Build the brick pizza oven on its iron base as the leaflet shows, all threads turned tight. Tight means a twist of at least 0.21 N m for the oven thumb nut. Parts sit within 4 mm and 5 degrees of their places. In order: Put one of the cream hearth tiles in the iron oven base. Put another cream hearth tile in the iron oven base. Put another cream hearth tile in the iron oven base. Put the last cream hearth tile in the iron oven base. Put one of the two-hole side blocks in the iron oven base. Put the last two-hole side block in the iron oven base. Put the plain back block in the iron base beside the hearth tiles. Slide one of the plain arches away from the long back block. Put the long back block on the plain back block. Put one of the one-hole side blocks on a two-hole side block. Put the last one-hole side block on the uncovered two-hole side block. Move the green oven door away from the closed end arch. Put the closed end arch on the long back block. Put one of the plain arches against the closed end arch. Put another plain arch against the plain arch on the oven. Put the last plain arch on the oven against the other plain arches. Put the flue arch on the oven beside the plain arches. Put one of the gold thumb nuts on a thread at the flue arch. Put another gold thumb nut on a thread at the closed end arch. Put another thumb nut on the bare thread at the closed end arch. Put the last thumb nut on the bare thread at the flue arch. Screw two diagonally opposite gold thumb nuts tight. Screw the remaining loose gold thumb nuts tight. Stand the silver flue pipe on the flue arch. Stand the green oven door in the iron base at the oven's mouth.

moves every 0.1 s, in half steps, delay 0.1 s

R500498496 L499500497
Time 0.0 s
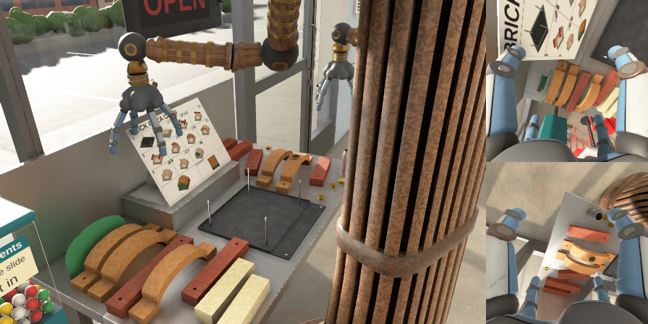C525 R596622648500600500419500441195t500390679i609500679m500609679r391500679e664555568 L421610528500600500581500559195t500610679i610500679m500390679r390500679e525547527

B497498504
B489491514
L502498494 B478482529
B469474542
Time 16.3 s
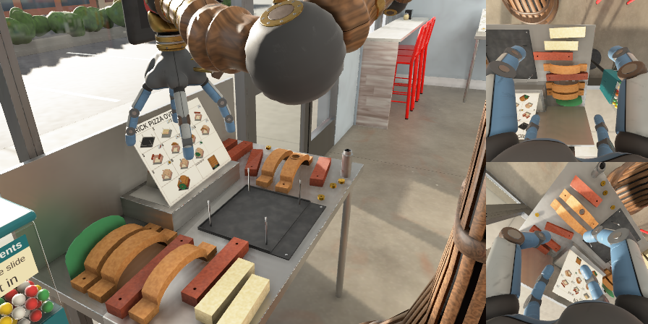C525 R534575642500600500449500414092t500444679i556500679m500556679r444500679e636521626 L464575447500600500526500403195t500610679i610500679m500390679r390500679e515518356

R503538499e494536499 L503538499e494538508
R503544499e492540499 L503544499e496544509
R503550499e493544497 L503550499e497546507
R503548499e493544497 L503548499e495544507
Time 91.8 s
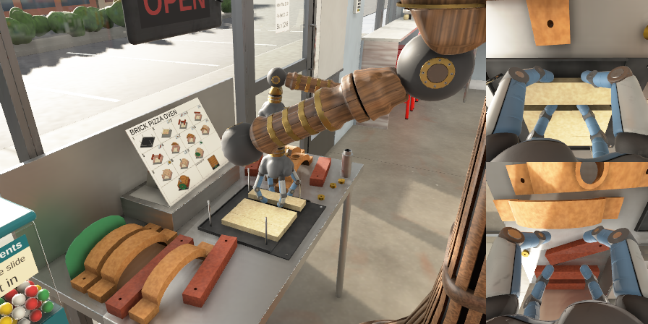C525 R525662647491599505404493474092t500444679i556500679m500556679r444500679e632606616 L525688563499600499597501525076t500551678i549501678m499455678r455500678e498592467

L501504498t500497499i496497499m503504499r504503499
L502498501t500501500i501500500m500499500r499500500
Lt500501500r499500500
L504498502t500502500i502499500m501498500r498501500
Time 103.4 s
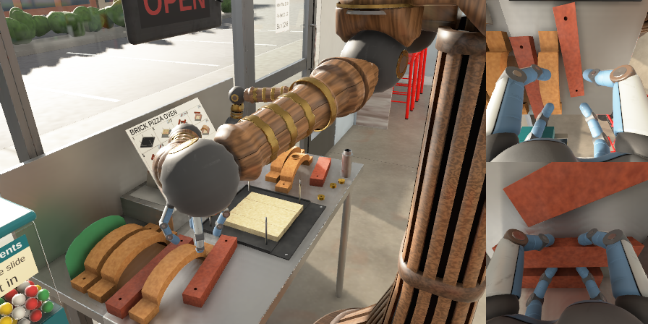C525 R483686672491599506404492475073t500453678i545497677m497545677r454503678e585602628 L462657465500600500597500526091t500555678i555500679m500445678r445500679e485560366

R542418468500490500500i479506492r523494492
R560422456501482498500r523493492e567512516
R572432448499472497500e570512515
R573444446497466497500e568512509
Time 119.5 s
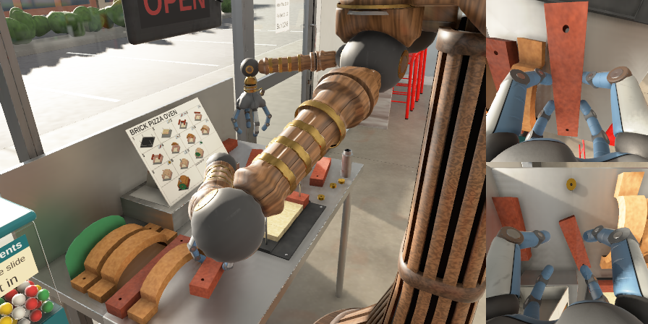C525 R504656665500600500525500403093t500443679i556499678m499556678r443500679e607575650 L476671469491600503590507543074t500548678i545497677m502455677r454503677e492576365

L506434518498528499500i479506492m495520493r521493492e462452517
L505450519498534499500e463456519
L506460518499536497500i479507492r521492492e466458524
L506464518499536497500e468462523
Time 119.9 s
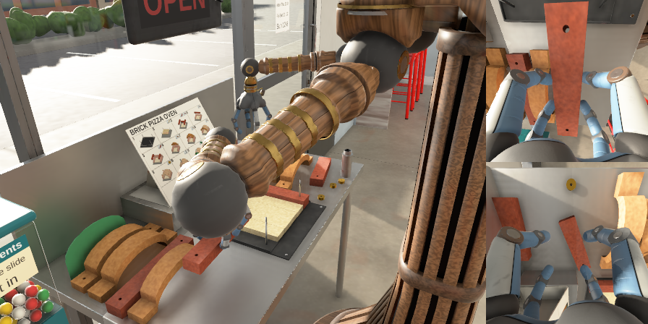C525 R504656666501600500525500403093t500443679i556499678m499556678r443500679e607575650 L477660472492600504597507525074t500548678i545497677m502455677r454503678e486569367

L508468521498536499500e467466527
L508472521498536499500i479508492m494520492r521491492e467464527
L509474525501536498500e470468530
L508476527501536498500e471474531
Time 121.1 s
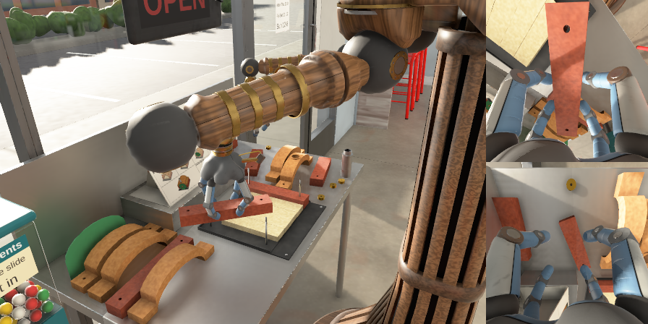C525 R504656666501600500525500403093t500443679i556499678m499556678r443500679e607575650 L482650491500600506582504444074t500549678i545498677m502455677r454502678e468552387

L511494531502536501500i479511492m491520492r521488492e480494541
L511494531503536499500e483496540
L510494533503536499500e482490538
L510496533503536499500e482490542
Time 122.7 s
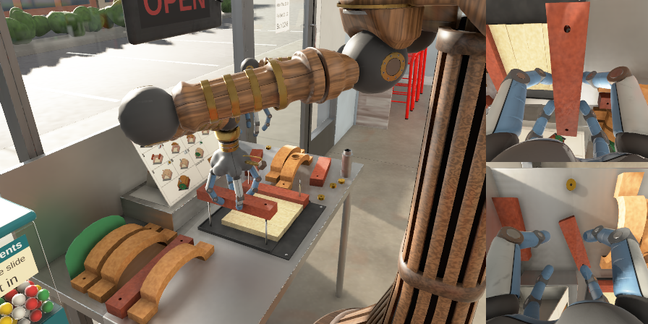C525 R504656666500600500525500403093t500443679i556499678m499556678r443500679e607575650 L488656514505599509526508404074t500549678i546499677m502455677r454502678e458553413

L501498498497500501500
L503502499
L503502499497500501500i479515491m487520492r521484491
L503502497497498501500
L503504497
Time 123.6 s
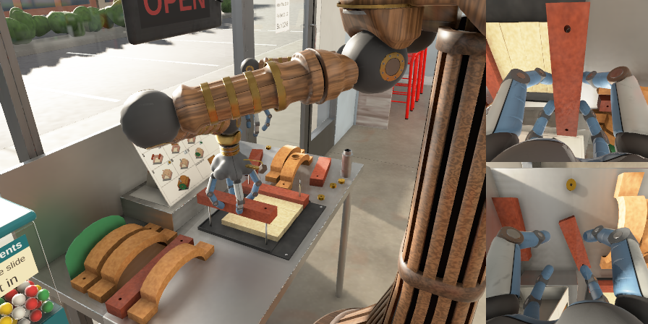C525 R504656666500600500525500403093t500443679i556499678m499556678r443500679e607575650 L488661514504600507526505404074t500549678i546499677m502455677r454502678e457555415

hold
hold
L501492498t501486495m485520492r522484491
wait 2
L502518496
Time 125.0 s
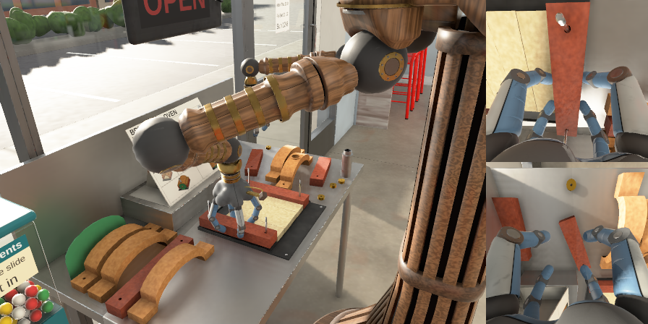C525 R504656666500600500525500403093t500443679i556499678m499556678r443500679e607575650 L488685514505600507526505404074t500549678i546499677m502455677r454502678e460571418

Lt500501500i501500500m500499500r499500500
Lt500501500
Lt500502500i502501500m499498500r498499500
Lt500502500i502501500m499498500r498499500
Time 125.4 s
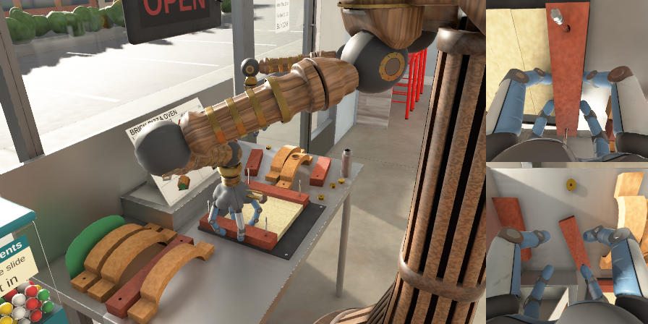C525 R504656666500600500525500403093t500443679i556499678m499556678r443500679e607575650 L488686514504600507526506404078t500551678i547497677m503453677r452503678e460571418

Lt500504500i503501500m498496500r496499500
Li503501500m498496500r496499500
Lt500501500r498499500
Li503501500m500497500r497499500
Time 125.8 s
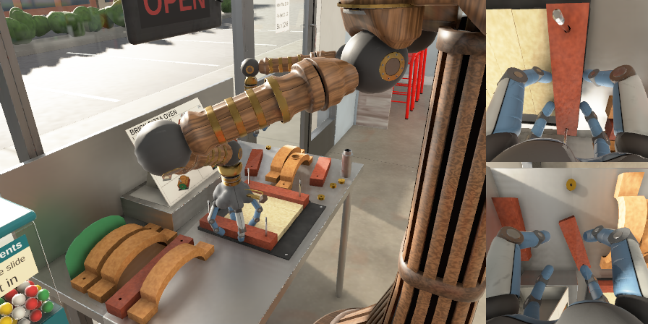C525 R504656666500600500525500403093t500443679i556499678m499556678r443500679e607575650 L488686514504600507526505404086t500555678i551499678m501449677r448502678e460571418

Lt500500501i503501501m499497501
Li503501501m499497501r497499501
Lt500501501i503501501
Lt500501500m499498501
hold
Rt500497500i504501500m501504500r497500500 L501496498
Rt500491500i509501500m501510500r491500500 L500482496
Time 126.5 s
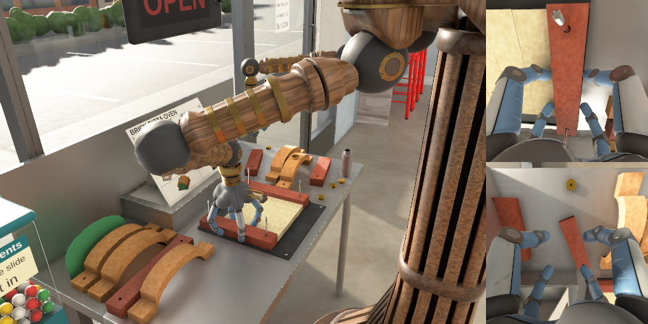C525 R504656666500600500525500403095t500443679i557499678m500557678r443500679e607575650 L488685514504600507526505404091t500555679i555500679m500445679r445501679e460571418

Rt500486500i514501500m500514500r486500500 L497464492t500499500i499500500m500501500
Rt500484500i517500500m500517500r483500500 L481456479499500502500m500501500
Rt500483500i518500500m500518500r482500500 L464454463e496450470
Rt500483500i519500500m500518500r482500500 L450460448497500501500
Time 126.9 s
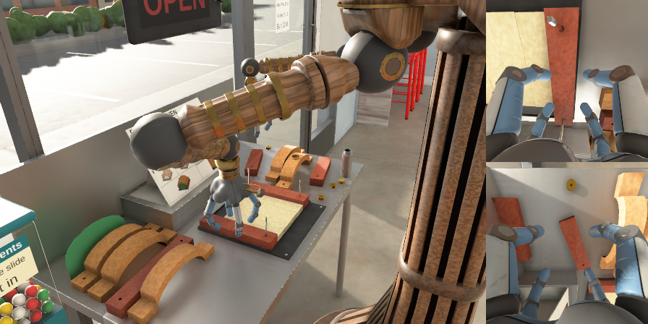C525 R504656666500600500525500403132t500424679i575500679m500575679r425500679e607575650 L484677510503600506526505404090t500555679i555500679m500445679r445501679e460563413

Rt500483500i518500500m500518500r482500500 L440464437
Rt500485500i518500500m500518500r482500500 L435466433497502501500
Rt500486500i515500500m500516500r485500500 L435468433e511446450
Rt500490500 L435468433497500501500
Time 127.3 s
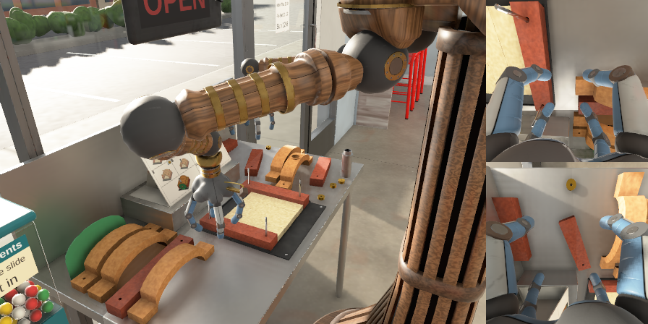C525 R504656666500600500525500403175t500403679i598500679m500598679r402500679e607575650 L469669496503600505525504403090t500555679i554500679m500445679r445501679e462551399

Rt500493500 L435468433495500502500
Rt500497500 L437468434
Rt500501500 L437468434497500501500e517456460
Rt500501500 L435466433497500503500
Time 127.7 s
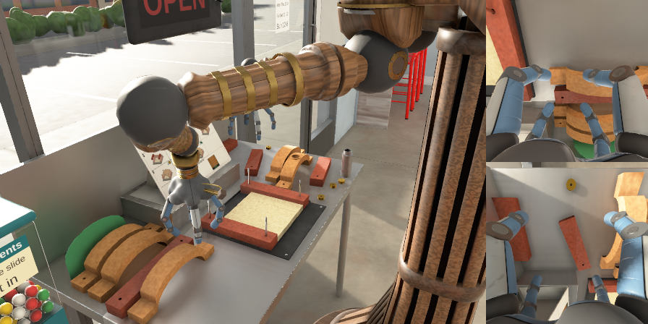C525 R504656666500600500525500403187t500396679i602500679m500602679r398500679e607575650 L457663482502600503525502403090t500555679i554500679m500445679r445501679e465544391

Rt500501500 L434468435
L438470436497500501500
L443474441497500501500e514472478
L456490455
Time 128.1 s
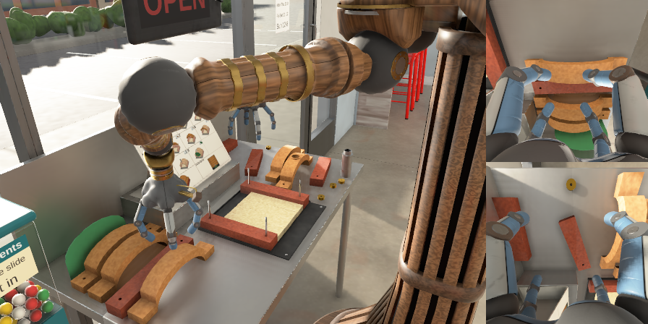C525 R504656666500600500525500403185t500398679i602500679m500602679r398500679e607575650 L442656468501600501525501403090t500555679i554500679m500445679r445501679e470535382

L471504470
L489506484
L498500495499500502500
hold
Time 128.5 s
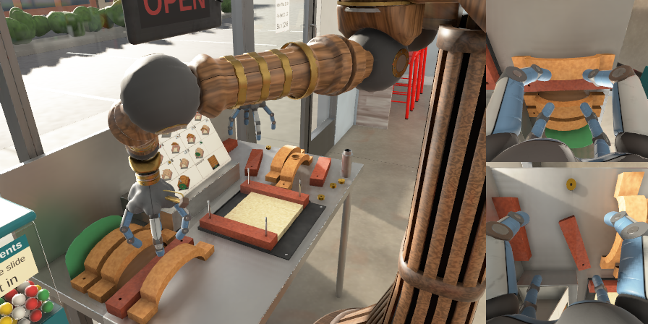C525 R504656666500600500525500403185t500398679i602500679m500602679r398500679e607574649 L437657462501600500525500403090t500555679i554500679m500445679r445501679e472534379

hold
hold
hold
L504498502
hold
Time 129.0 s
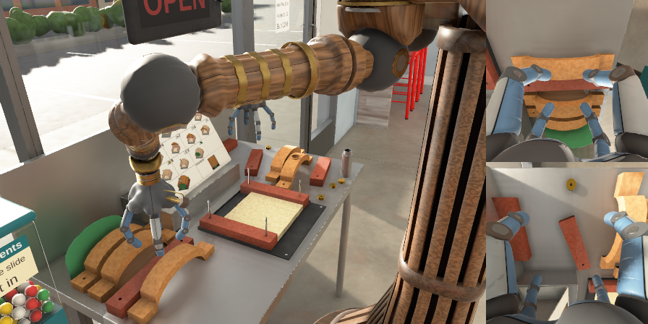C525 R504656666500600500525500403185t500398679i602500679m500602679r398500679e607574649 L437657462500600500525500403090t500555679i554500679m500445679r445501679e472534379

hold
hold
L503498499 B503501500
B511502501
B521503501
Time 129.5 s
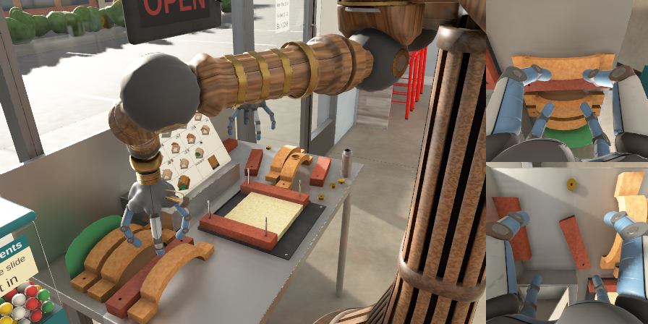C525 R504656666500600500525500403185t500398679i602500679m500602679r398500679e607574650 L436656463500600500525500403090t500555679i554500679m500445679r445501679e472534379

B526504502
B523505502
B513503501
hold
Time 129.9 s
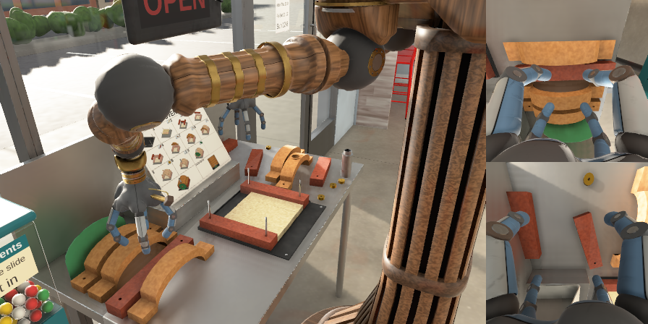C525 R491658669501600500526499403185t500398679i602500679m500602679r398500679e595574653 L425658466501600500526500403090t500555679i554500679m500445679r445501679e462534382

hold
hold
hold
hold
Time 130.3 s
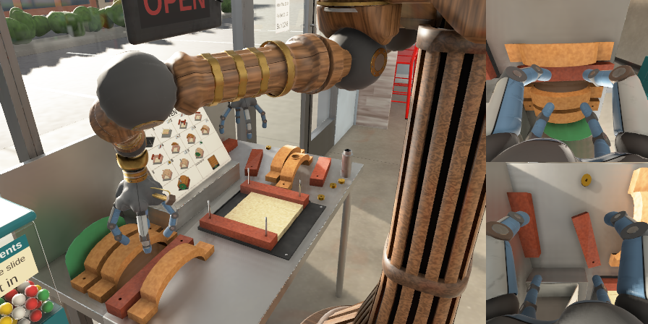C525 R494655668500600500526500403185t500398679i602500679m500602679r398500679e596574653 L428656465500600500526500403090t500555679i554500679m500445679r445501679e463533381

hold
hold
hold
hold
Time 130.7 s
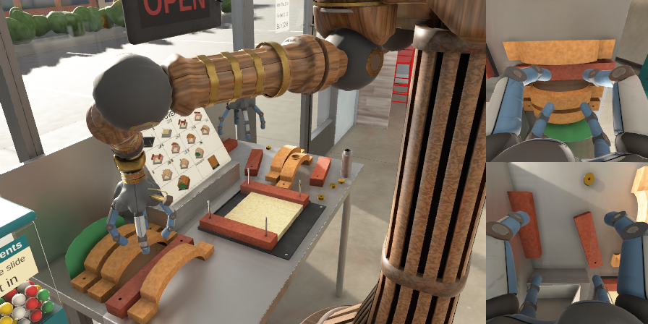C525 R492657669501600500526500403185t500398679i602500679m500602679r398500679e596574653 L426657466500600500526500403090t500555679i554500679m500445679r445501679e462534382

R503496499
R487498494501502498500
R472500488503506497500
R461510483508512492500
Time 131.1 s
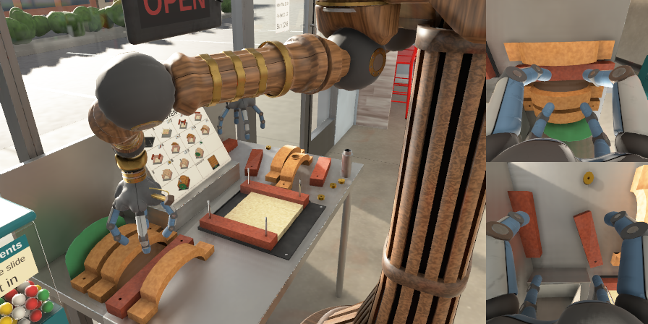C525 R490656668502600501524501403185t500398679i602500679m500602679r398500679e592574652 L427656465500600500526500403090t500555679i554500679m500445679r445501679e462534382

R456520481512518488500
R452526479514520487500
R454530480517522486500
R460540481516522487500
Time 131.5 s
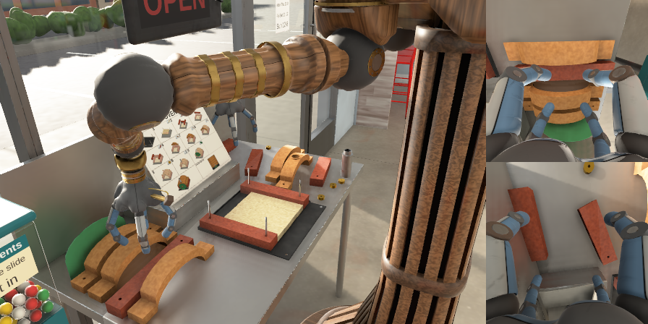C525 R481661664511599508511507401185t500398679i602500679m500602679r398500679e579574649 L427657465500600500526500403090t500555679i554500679m500445679r445501679e462534382

R466546483515518491500
R481544489511510496500
R493536495
R500518500
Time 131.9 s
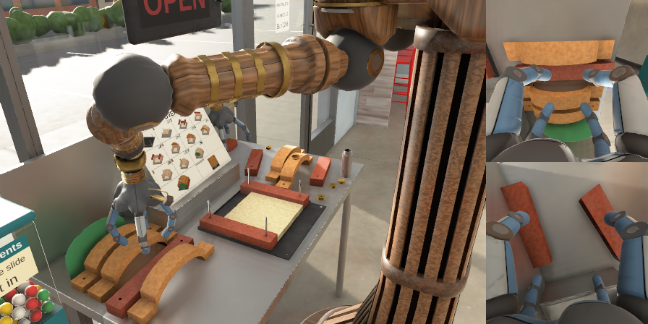C525 R475671662519597515501515401185t500398679i602500679m500602679r398500679e563577640 L426657465500600500526500403090t500555679i554500679m500445679r445501679e462533382

R502504501
R503498499500500500500
Re487494494
R502498501
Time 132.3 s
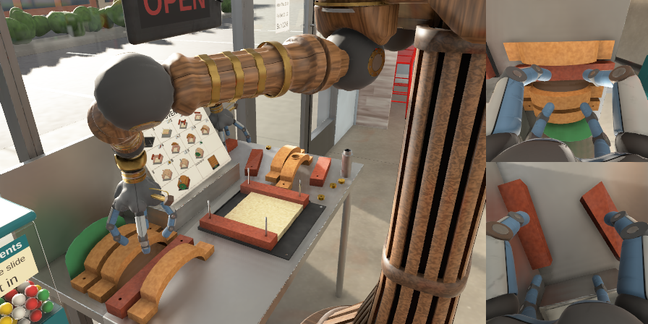C525 R474672661519597515501515401185t500398679i602500679m500602679r398500679e562578639 L427656465500600500526500403090t500555679i554500679m500445679r445501679e462533382

hold
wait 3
R504498502
hold
hold
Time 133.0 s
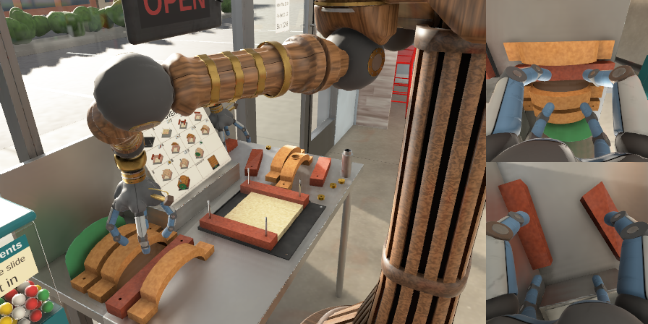C525 R474672662519597515501516401185t500398679i602500679m500602679r398500679e562577639 L427657465500600500526500403090t500555679i554500679m500445679r445501679e462533382

hold
R503516499
R503532497
R503534497
R503528499
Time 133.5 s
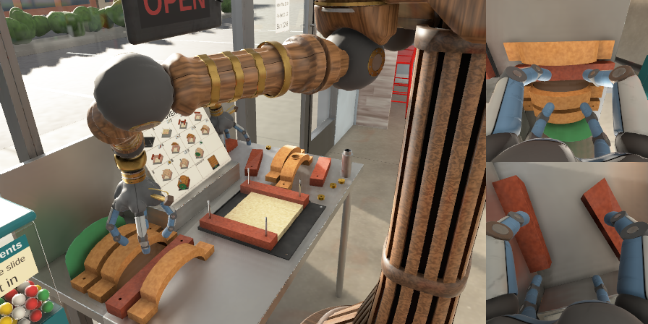C525 R474678662519597515501515401185t500398679i602500679m500602679r398500679e561580637 L427657465500600500526500403090t500555679i554500679m500445679r445501679e462533382

R503522499
R504516502
R504516500
R504516500
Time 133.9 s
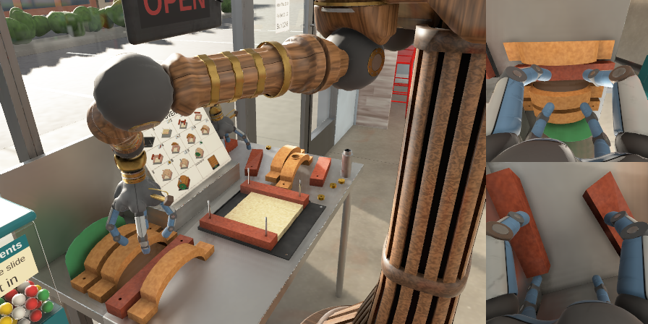C525 R474682662519597515501515401185t500398679i602500679m500602679r398500679e560582636 L427657465500600500526500403090t500555679i554500679m500445679r445501679e462533382

R511510505
R520502509
R527498509
R529498508r502499500
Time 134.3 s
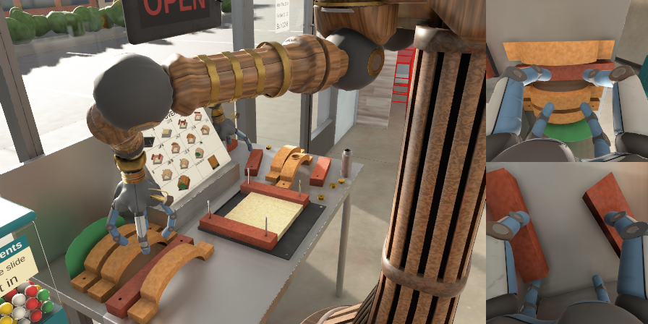C525 R477684662519597515501516401185t500398679i602500679m500602679r395501678e562583636 L426657465500600500526500403090t500555679i554500679m500445679r445501679e462533382

R532498507r505498501
R532498507r507497502
R529498508r509496502
R530498511r509496503
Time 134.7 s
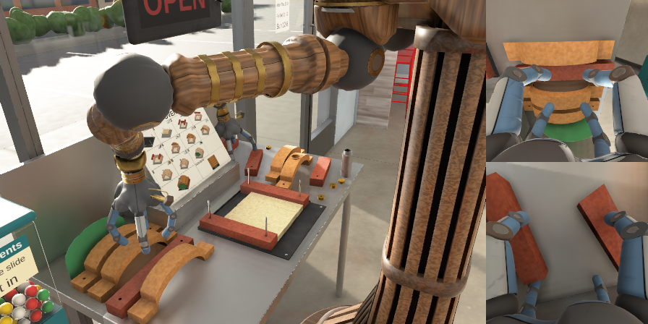C525 R482684663518597515502515401185t500398679i602500679m500602679r392503677e568584639 L427657465500600500526500403090t500555679i554500679m500445679r445501679e462533382

R530498511r510495503
R530498511r510495503
R530498511r509495502
R530498511r509494502e514500513
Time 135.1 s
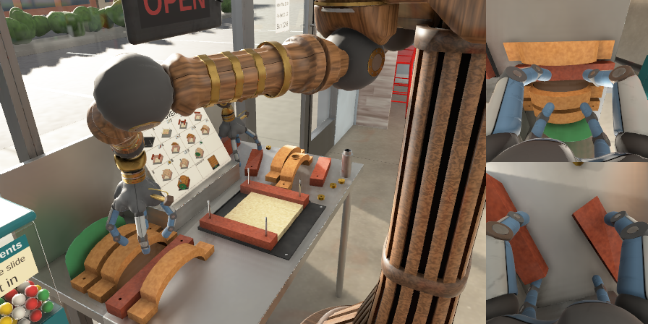C525 R488684665518597515502515401185t500398679i602500679m500602679r397502678e576585642 L427657465500600500526500403090t500555679i554500679m500445679r445501679e462533382

R530498511r509494502
R528492512
R517474507r508494502
R505456498
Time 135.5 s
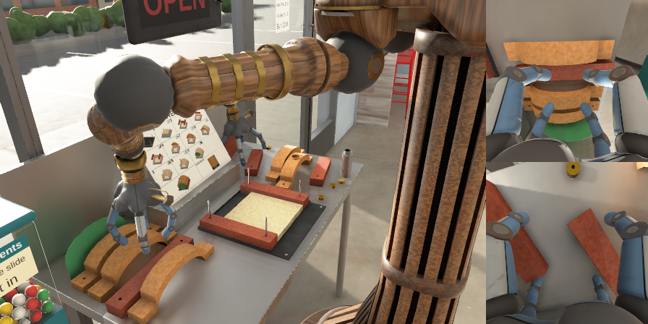C525 R493683667519597515502515401185t500398679i602500679m500602679r401500680e580585645 L427656465500600500526500403090t500555679i554500679m500445679r445501679e463534381

R500448496r502495501
R501450498r499498500
R502468501r495503499
Rr494504499
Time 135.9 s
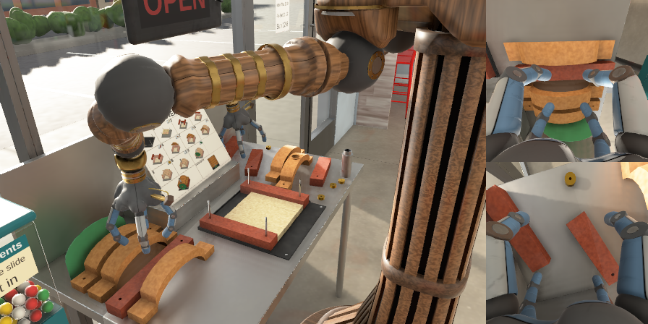C525 R493672666519597516501516401185t500398679i602500679m500602679r403496680e582580648 L427656465500600500526500403090t500555679i554500679m500445679r445501679e462534382

Rr495504499
hold
hold
hold
R501498498
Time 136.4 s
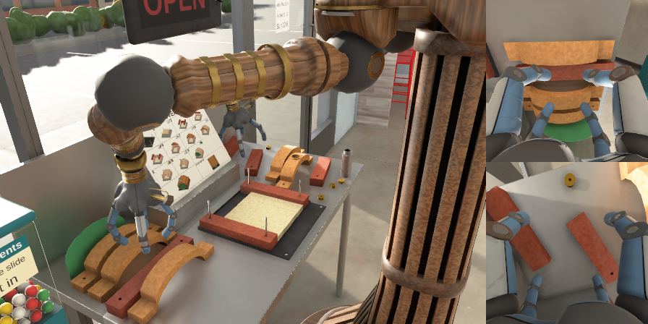C525 R493673666519597515501515401185t500398679i602500679m500602679r398500679e582580648 L427657465500600500526500403090t500555679i554500679m500445679r445501679e462534382

hold
hold
hold
R503492514499502502500
R504486530498504504500
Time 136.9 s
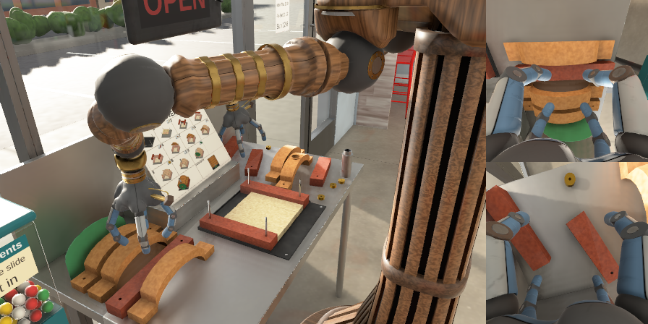C525 R492672666519597515501516401185t500398679i602500679m500602679r398500679e581580647 L427656465500600500526500403090t500555679i554500679m500445679r445501679e462534381

R504490545496510509500
R504498556491518516500e514500504
R505504563489522519500
R507510566489522519500
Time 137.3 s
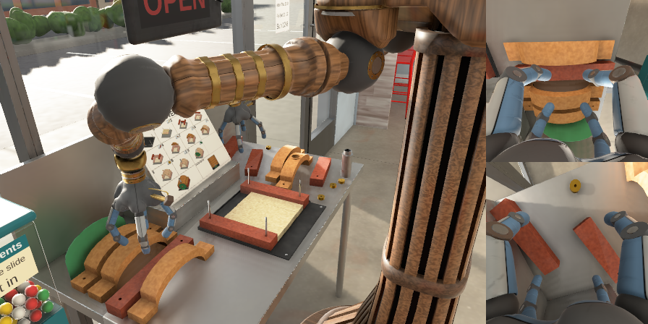C525 R493671677512599509489510401185t500398679i602500679m500602679r398500679e585580649 L427656465500600500526500403090t500555679i554500679m500445679r445501679e462534381

R507522560490520518500
R505530554491518516500
R504534537494512508500
R504532517
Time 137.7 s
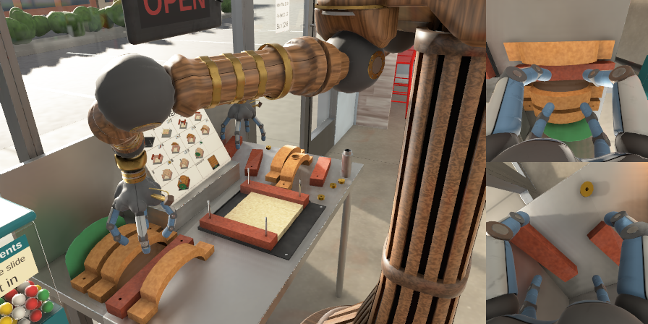C525 R493676689502600500475501403185t500398679i602500679m500602679r398500679e586583648 L427656465500600500526500403090t500555679i554500679m500445679r445501679e462534381

R501518503
hold
R503498499
R503498499501500503500
